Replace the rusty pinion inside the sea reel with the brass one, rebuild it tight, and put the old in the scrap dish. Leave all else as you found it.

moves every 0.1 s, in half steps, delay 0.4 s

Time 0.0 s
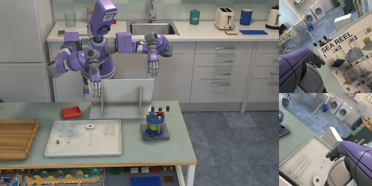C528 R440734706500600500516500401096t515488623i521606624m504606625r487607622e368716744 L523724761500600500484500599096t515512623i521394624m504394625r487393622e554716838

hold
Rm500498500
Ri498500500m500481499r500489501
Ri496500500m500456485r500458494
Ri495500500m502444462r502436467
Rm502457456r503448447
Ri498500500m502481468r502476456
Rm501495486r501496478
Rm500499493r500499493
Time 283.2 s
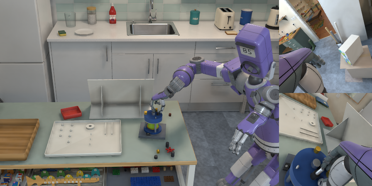C528 R532755683500600500410500543025t515528624i523565625m507569626r490540566e596702737 L605691516500600500583500556096t515512623i521394624m504394625r487393622e678690503

R496500455m500501500
R521500472
R536502513
R534500548
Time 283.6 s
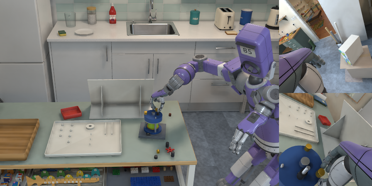C528 R532755690500600500410500544023t515528624i524566625m506565625r490540566e599701739 L605691516500600500583500556096t515512623i521394624m504394625r487393622e678690503

R510502552
R481502529m499493498
R468502488m500498500
R470500458m500500501
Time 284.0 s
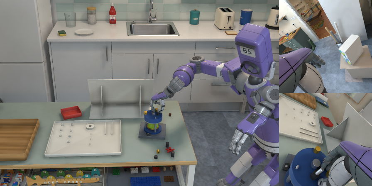C528 R533754684499600500410499543026t515528624i523565625m507572626r490540566e596701737 L605691516500600500583500556096t515512623i521394624m504394625r487393622e678690503

R496500455
R521500472m500501500
R536500513
R534500548
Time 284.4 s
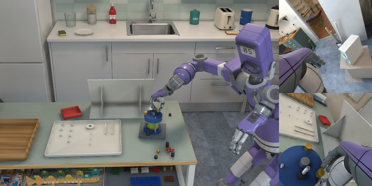C528 R532755690500600500410500544023t515528624i524566625m506565625r490540566e599700739 L605691516500600500583500556096t515512623i521394624m504394625r487393622e678690503

R510502552m499493498
R482502531i499498500m499492498
R468502493m500498499
R471500461m500501500
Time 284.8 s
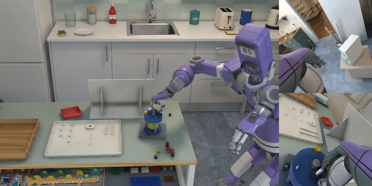C528 R533754683499600500410499543026t515528624i523565625m507572627r490540566e596702737 L605691516500600500583500556096t515512623i521394624m504394625r487393622e678690503

R495500453e466508474
R522500471m500501501
R536500513
R534502548
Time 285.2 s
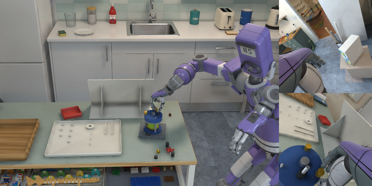C528 R531755689500600500410500544022t515528624i524566626m506565625r490540566e599701739 L605691516500600500583500556096t515512623i521394624m504394625r487393622e677690503

R509504554m499494498
R483504534m499491497
R479500505m500497499
R488496483
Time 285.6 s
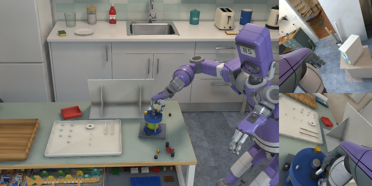C528 R532755683500600500410500543025t515528624i524565626m507569626r490540566e596701737 L605691516500600500583500556096t515512623i521394624m504394625r487393622e677690503

R497496483m500501501
hold
hold
R500500500
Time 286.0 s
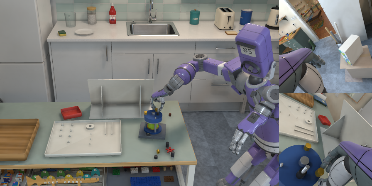C528 R532755690500600500410500544022t515528624i524565626m506564625r490540566e600700740 L605691516500600500583500556096t515512623i521394624m504394625r487393622e677690503

R499500497
R494502490
R488502483
R500502473
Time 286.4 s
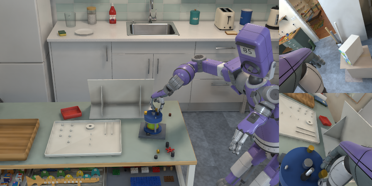C528 R531754688500600500410500544023t515528624i524565626m506565626r490540566e598700739 L605691516500600500583500556096t515512623i521394624m504394625r487393622e677690503

R516500472
R530500506
R532502543m500497499
R510502552m499492497
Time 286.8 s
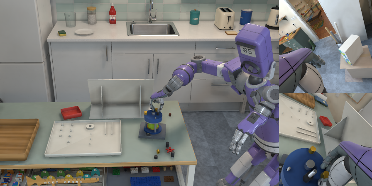C528 R530755686500600500410500544023t515528624i524565626m506566626r490540566e597701737 L605691516500600500583500556096t515512623i521394624m504394625r487393622e677690503

R481502529499502497500m499491497
R467502490m500498499
R471500461
R496500453m500502501
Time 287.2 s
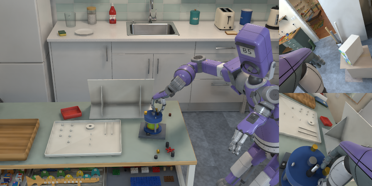C528 R534754686499600500410499543027t515528624i525568626m507572627r490540566e599700739 L604691516500600500583500556096t515512623i521394624m504394625r487393622e677690503

R522500471
R536500513
R534500548
R509502554m499494498
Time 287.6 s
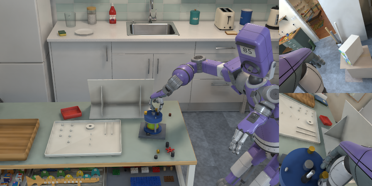C528 R530755688501600499410501544022t515528624i524566626m506564625r490540566e597702737 L605691516500600500583500556096t515512623i521394624m504394625r487393622e677690503

R483502529m499491497
R468502493m500497499e475502483
R471500461m500499500
R496500455m500501501
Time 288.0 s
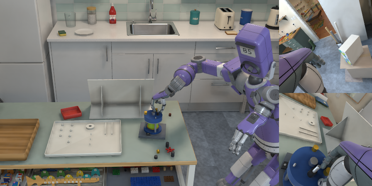C528 R533754684500600499410500543027t515528624i524565626m508574627r490540566e599701739 L605691515500600500583500556096t515512623i521394624m504394625r487393622e677690503

R522500471
R536500513
R534500548
R511504555
